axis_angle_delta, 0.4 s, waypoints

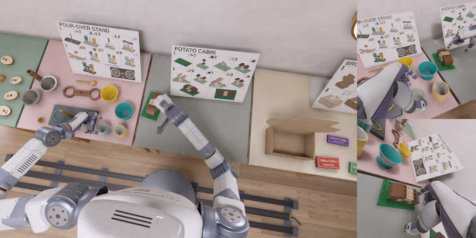R 527 68 899, 24 2 -97, 55 82 15, 55, tips 15 -1 124, 15 94 125, 6 44 74, -10 41 64, -22 40 58. L 368 354 952, 0 -50 -87, -100 0 0, 40, tips 15 -9 124, 15 -84 126, 6 -44 74, -10 -40 66, -21 -40 59. Base. Camera 198 -68 1904, 26 4 -96, 15 -99 0

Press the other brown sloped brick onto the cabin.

right position: -7.5 -5.4 1.0; rotation: 0.50 0.42 -0.76 31.4; gripper: 5.5; thumb: -0.1 0.0 0.0; index: 0.0 0.0 0.0; middle: 0.0 0.0 0.0; ring: 0.0 -0.1 0.2; little: 0.0 0.0 0.0
left position: 0.0 0.0 -0.1; rotation: 0.76 0.64 -0.12 0.1; gripper: 3.9; thumb: 0.1 0.0 0.0; index: 0.0 0.0 0.0; middle: 0.0 0.0 0.0; ring: 0.0 -0.1 -0.1; little: 0.0 0.0 0.0
base: 0.0 -0.1 0.0
